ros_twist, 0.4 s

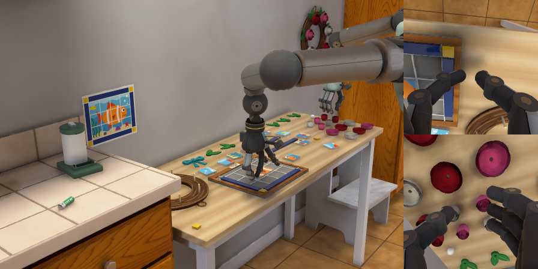R 654 -361 825, 1 1 -100, 15 99 1, 39, tips 0 -29 145, 23 27 146, 0 27 146, -23 27 146. L 423 403 807, 1 -1 -100, -15 99 -1, 11, tips 0 15 145, 23 -100 132, 0 -14 147, -23 -100 131. Base. Camera -526 1436 1410, 72 -62 -32, -66 -75 -3

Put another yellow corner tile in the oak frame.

right_twist: {linear: {x: -0.001, y: 0.001, z: 0.001}, angular: {x: -0.01, y: 0.00, z: 0.00}}
right_gripper: {position: 0.039}
right_thumb: {thumb_x: 0.000, thumb_y: 0.000, thumb_z: 0.000}
right_index: {index_x: 0.000, index_y: 0.000, index_z: 0.000}
right_middle: {middle_x: 0.000, middle_y: 0.000, middle_z: 0.000}
right_ring: {ring_x: 0.000, ring_y: 0.000, ring_z: 0.000}
left_twist: {linear: {x: -0.011, y: 0.295, z: 0.017}, angular: {x: 0.01, y: -0.01, z: 0.09}}
left_gripper: {position: 0.011}
left_thumb: {thumb_x: 0.000, thumb_y: 0.000, thumb_z: 0.000}
left_index: {index_x: 0.000, index_y: 0.000, index_z: 0.000}
left_middle: {middle_x: 0.000, middle_y: 0.000, middle_z: 0.000}
left_ring: {ring_x: 0.000, ring_y: 0.000, ring_z: 0.000}
cmd_vel: {linear: {x: 0.000, y: 0.000}, angular: {z: 0.000}}
